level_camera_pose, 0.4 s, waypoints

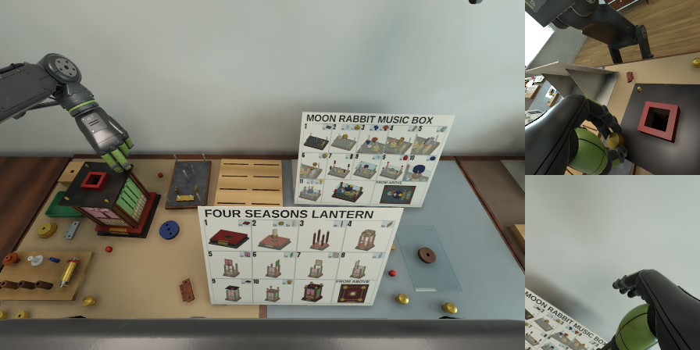R 290 110 433, 0 100 -1, 0 1 100, 96, tips 15 -12 123, 21 106 124, 4 106 125, -13 107 122, -28 104 102. L -374 468 363, 0 100 0, -69 0 72, 16, tips 18 -32 124, 23 -63 125, 5 -63 124, -10 -40 59, -21 -40 54. Base. Head 0 55. Camera 682, 0 82 57, 100 0 0
R573528358500600499500501600096t500500500i500500500m500500500r500500500l500500500 L406617341500600500431500572016t500500500i500500500m500500500r500500500l500500500 B500500500 E500500

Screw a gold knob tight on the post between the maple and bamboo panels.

L407617341500600500461500592001t499475490i499512496m500511495r500499498l500499497 E499499
